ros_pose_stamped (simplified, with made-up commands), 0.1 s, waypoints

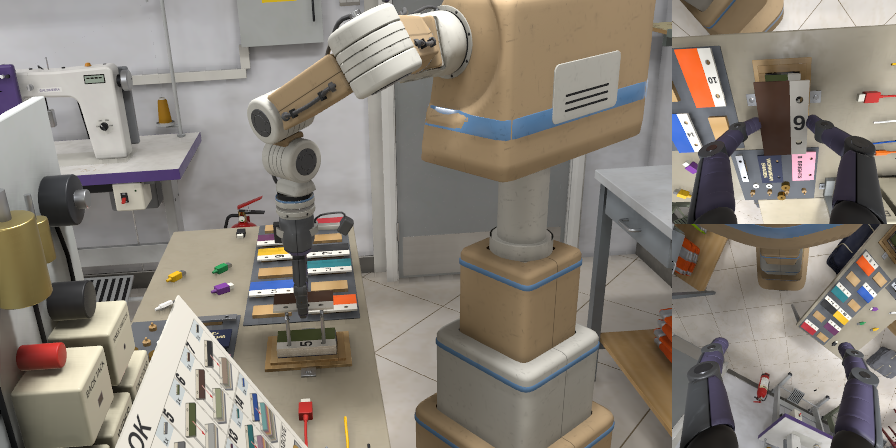R 283 30 527, 0 0 -100, 0 100 0, 126, tips 0 -74 146, 0 74 147. L 16 533 102, 0 0 -100, -81 58 0, 50, tips 0 33 146, 0 -33 146. Base. Camera -804 1058 623, 75 -55 -38, -61 -79 -6
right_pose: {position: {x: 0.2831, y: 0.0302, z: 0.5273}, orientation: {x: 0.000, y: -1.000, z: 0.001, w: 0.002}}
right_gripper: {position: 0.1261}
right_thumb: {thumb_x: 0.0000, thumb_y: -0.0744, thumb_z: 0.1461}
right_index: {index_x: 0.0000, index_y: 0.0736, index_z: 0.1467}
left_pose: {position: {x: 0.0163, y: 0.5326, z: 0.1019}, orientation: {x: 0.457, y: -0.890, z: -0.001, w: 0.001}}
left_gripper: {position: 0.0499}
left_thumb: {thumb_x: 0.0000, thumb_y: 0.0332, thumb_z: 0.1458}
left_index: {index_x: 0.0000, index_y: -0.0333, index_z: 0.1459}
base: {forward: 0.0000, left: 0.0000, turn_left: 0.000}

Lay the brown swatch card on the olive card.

right_pose: {position: {x: 0.2828, y: 0.0309, z: 0.5275}, orientation: {x: 0.000, y: -1.000, z: 0.000, w: 0.001}}
left_pose: {position: {x: 0.0159, y: 0.5328, z: 0.0984}, orientation: {x: 0.460, y: -0.888, z: -0.001, w: 0.000}}
left_gripper: {position: 0.0358}
left_thumb: {thumb_x: 0.0000, thumb_y: 0.0158, thumb_z: 0.1413}
left_index: {index_x: 0.0000, index_y: -0.0082, index_z: 0.1390}
